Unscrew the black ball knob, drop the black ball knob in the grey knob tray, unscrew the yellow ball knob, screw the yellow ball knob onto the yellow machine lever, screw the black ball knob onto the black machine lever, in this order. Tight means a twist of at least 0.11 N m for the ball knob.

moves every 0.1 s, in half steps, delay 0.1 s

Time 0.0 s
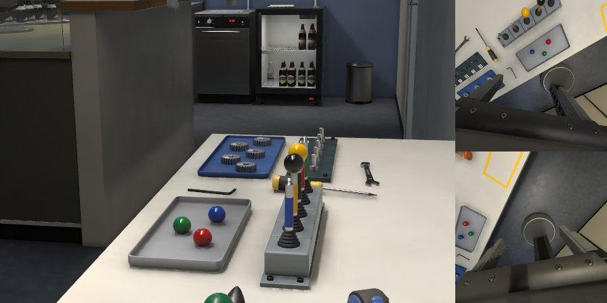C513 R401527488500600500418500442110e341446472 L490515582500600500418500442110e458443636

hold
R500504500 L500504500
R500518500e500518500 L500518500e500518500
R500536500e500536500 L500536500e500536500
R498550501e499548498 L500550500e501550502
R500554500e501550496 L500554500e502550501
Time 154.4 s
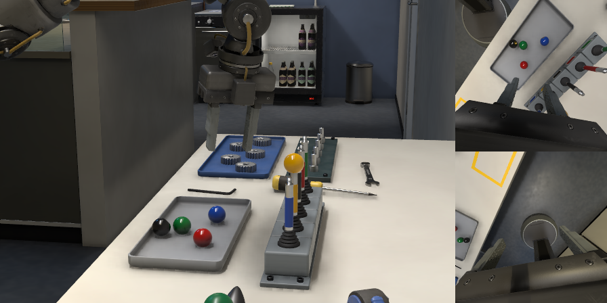C513 R401547488500600500418500442110e341466472 L499571546486598513591507540050e477480587

L427550528531380493500e512520513
L431554527532382488500
L437560526533382486500
L444566528532384482500e517536507
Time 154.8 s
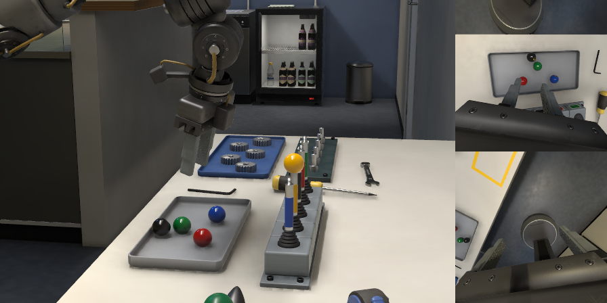C513 R401547488500600500418500442110e341466472 L485581552479596520534488593040e480484591

L451570525532384480500
L459566523533384477500
L470558518532382476500
L483540512525408478500e506520500
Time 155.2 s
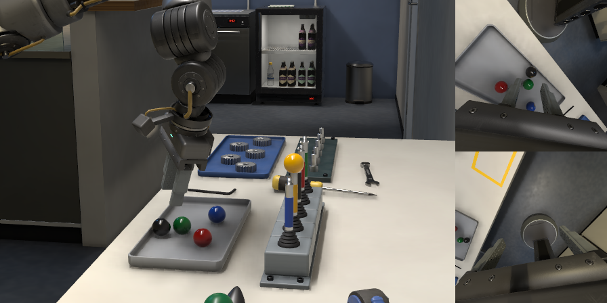C513 R401547488500600500418500442110e341466472 L475594556475594523456468584040e484492592

L493520504511450488500e499502498
Le498496499
L498498501500498500500
hold
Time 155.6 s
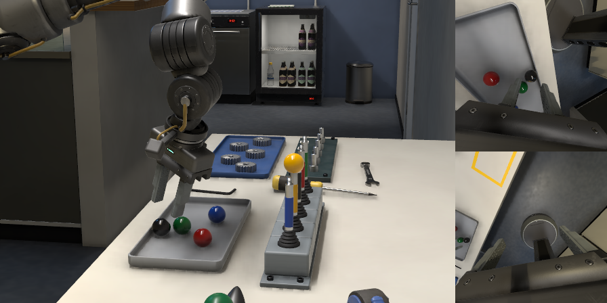C513 R401547488500600500418500442110e341466472 L474598557475594523429466562040e484495592

L500502500
L496518501500498500500
L491534505499496498500
L488540508499496498500
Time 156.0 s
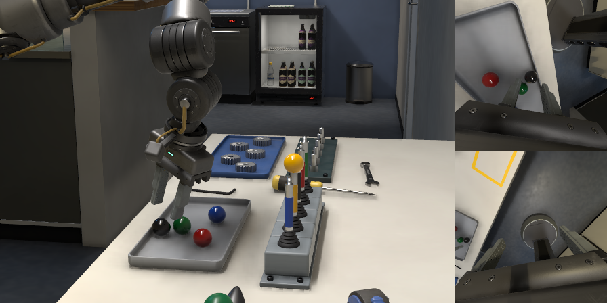C513 R401547488500600500418500442110e341466472 L474600558475594523429466562040e485496591

L490536507
L491526505
L495518504
L497510503e501502498
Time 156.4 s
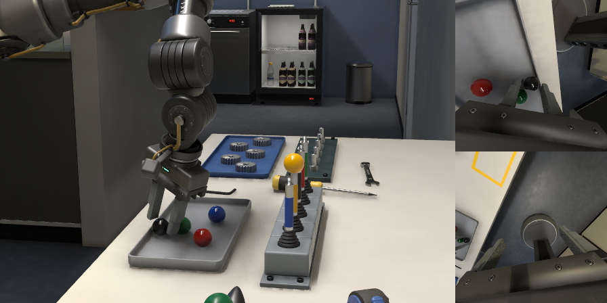C513 R401547488500600500418500442110e341466472 L472607559475594522428467561040e486500591

Le499496498
hold
hold
hold
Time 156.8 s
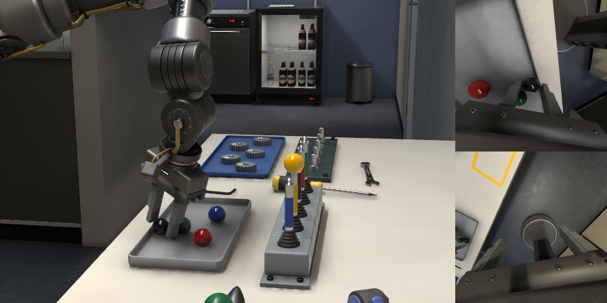C513 R401547488500600500418500442110e341466472 L471608559475594522428467561040e486500590

L500500500500500500460
hold
hold
hold
hold
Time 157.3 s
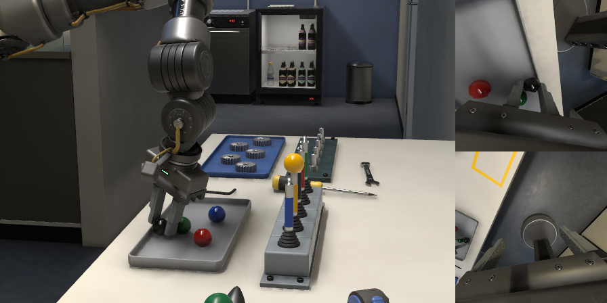C513 R401547488500600500418500442110e341466472 L471608559475594522428467561031e486500590

hold
L500484500
L501470502499498498500
L506456513495490491500
L513454528493480483500
L522464546489474478500
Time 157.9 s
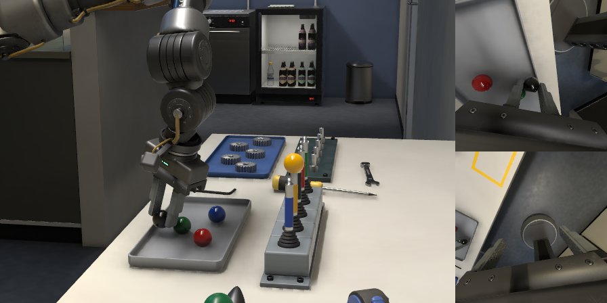C513 R401547487500600500418500442110e341466472 L472603560477595521426469559031e485497594

L527478561489474478500
L530496566489474478500
L531510562487474479500
L526528551487474479500
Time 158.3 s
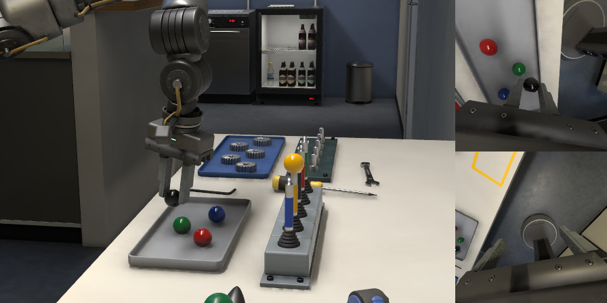C513 R401547488500600500418500442110e341466472 L477598571488599510413485547031e484496616

L517540537488474481500
L508542520492484486500
L504536507
L500522500
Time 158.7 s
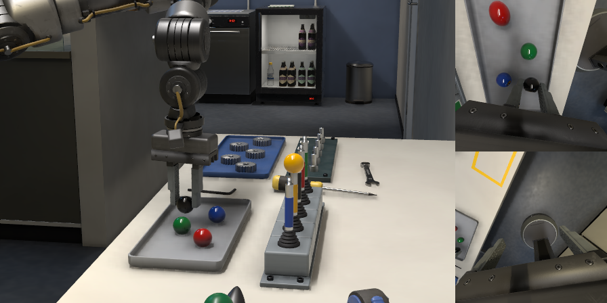C513 R401547488500600500418500442110e341466472 L481605578500600501405500533031e483505630

L499508498
hold
hold
hold
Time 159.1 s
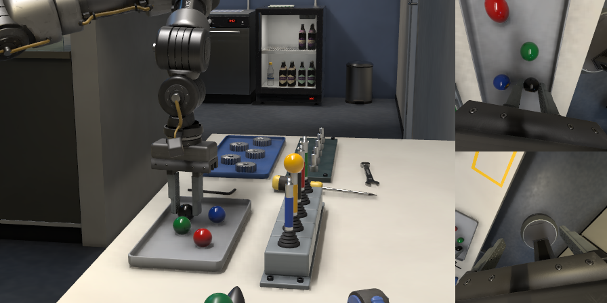C513 R401547488500600500418500442110e341466472 L481607578501600501405501532031e483506630

L500500500500500500508
L500502500
hold
hold
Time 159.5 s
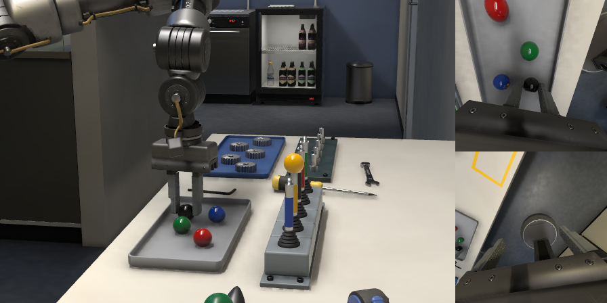C513 R401547488500600500418500442110e341466472 L481608579501600500405501532031e483506630

L502502506
L503504511
L505504515
L505506517
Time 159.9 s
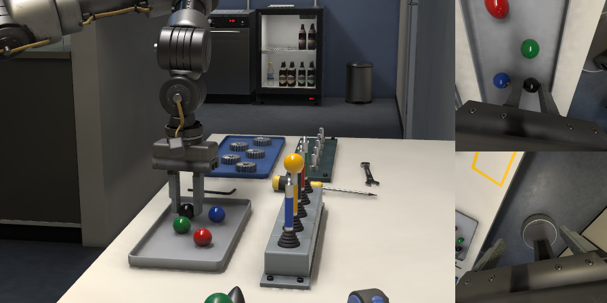C513 R401547488500600500418500442110e341466472 L481608580501600500405501532032e483507631

L505506517
L505504517
L505504517
L505504517
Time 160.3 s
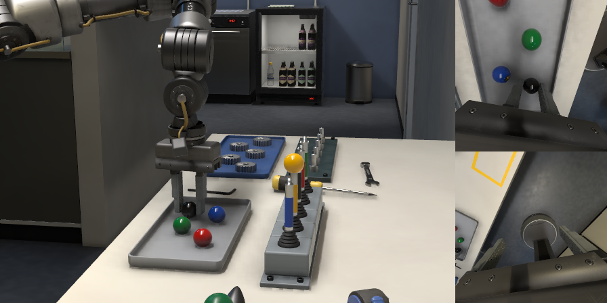C513 R401547488500600500418500442110e341466472 L482609583501600500405501532032e482510636

L505504517
L507504517
L507504517
L505506517
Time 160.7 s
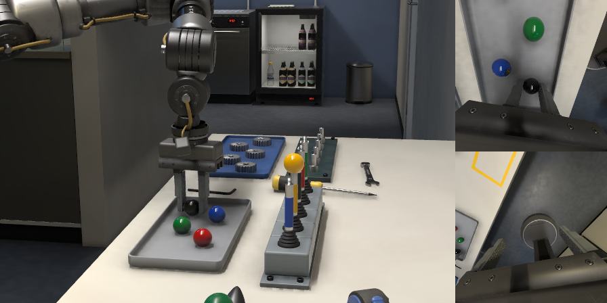C513 R401547488500600500418500442110e341466472 L484609586501600500405501533032e481513640

L505504517
L507504517
L507504517
L505504517
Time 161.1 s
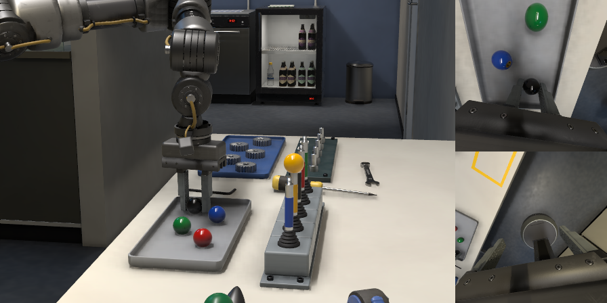C513 R401547488500600500418500442110e341466472 L485610590501600500405501532032e479517644

L505504517
L505504517
L505504517
L505504515
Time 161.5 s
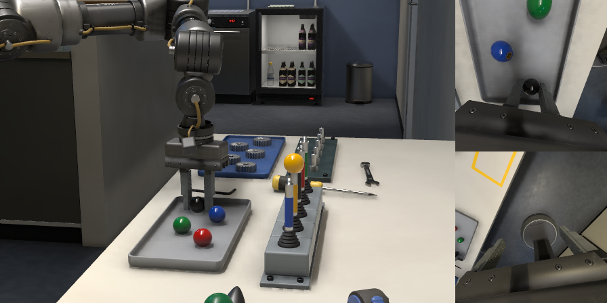C513 R401547488500600500418500442110e341466472 L486610593501600500405501532032e477523649

L503504511
hold
hold
L500500500
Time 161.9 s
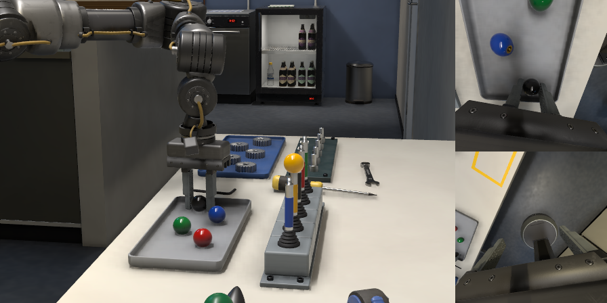C513 R401547488500600500418500442110e341466472 L486611595501600500405501532032e475528651

hold
L500500500500500500490
hold
hold
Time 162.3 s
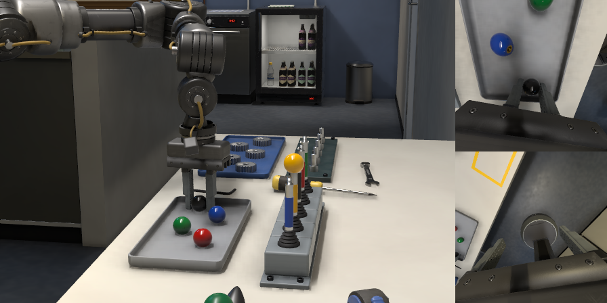C513 R401547488500600500418500442110e341466472 L486611595501600500405501532031e476528651

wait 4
L500500500500500500515
L500500500500500500513
hold
hold
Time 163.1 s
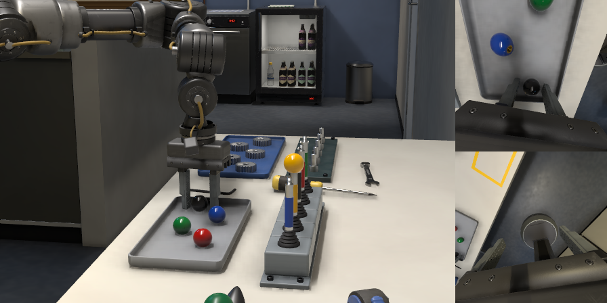C513 R401547488500600500418500442110e341466472 L486611595501600501405501532046e476528651

hold
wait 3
L499494496
L496490495
hold
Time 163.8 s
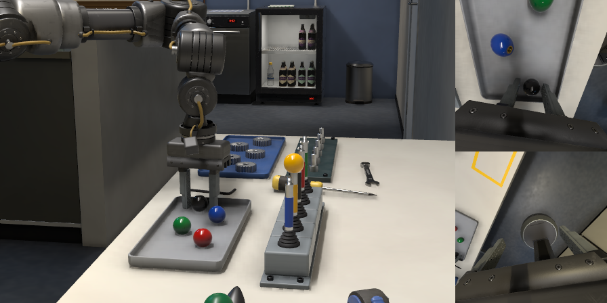C513 R401547488500600500418500442110e341466472 L486610594501600500405501532044e476528651

L499496498
hold
L500500500500500500460
L498500501500500500460
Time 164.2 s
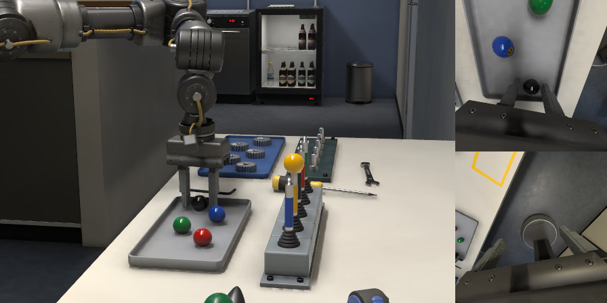C513 R401547488500600500418500442110e341466472 L486610594501600500405501532044e476527650

L498500501500500500460
L500500500500500500490
L500500500500500500490
L500500500500500500490
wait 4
L503488497500486500500
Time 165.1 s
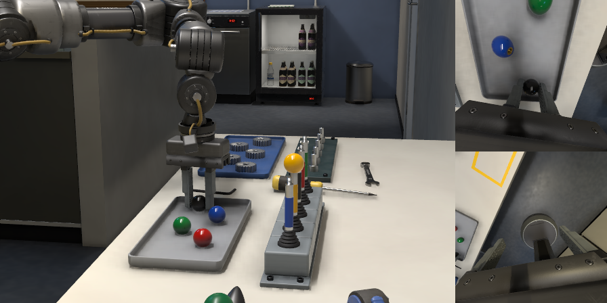C513 R401547488500600500418500442110e341466472 L486610594501600500405501532031e476527651

L506478494500474500500
L508472491500468500500
L506472492500468500500
L514462485500458500500e506440486
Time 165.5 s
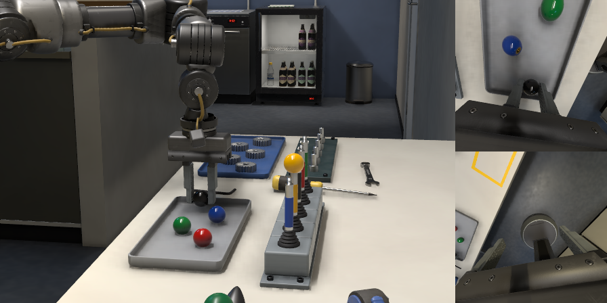C513 R401547488500600500418500442110e341466472 L487606593501600500402501519031e476525650

L531444472500444500500e512376457
L550426458500430500500e509344434
L555424446498426501500e506372423
L561426438498424501500e505412427
